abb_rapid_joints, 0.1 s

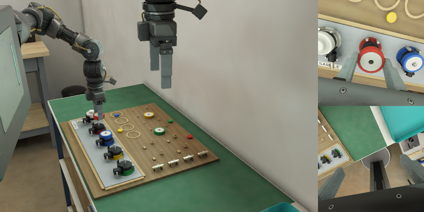R joints 151 -4 -135 103 -29 50 -160, 455 -31 1309, 0 0 -100, 0 -100 0, 110. L joints 76 87 -108 104 -59 -8 -61, 307 588 927, 0 0 -100, 25 -97 0, 49. Torso joints 872. Base. Camera 317 -689 1539, 18 89 -42, 98 -21 -1
T_ROB_R: MoveAbsJ [150.7,-3.5,-134.7,103.0,-28.6,49.7,-160.1], vmax, fine, tool0;
T_ROB_R: g_MoveTo 110.0;
T_ROB_L: MoveAbsJ [76.1,86.9,-108.4,104.0,-58.8,-8.1,-60.6], vmax, fine, tool0;
T_ROB_L: g_MoveTo 48.7;
Set_torso [872.3];
Set_base [0.0,0.0,0.0];

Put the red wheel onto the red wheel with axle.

T_ROB_R: MoveAbsJ [150.6,-3.6,-134.8,102.8,-28.6,49.7,-160.3], vmax, fine, tool0;
T_ROB_L: MoveAbsJ [74.3,86.4,-109.3,103.3,-56.2,-8.3,-61.1], vmax, fine, tool0;
T_ROB_L: g_MoveTo 35.5;
Set_base [-0.2,0.0,0.0];
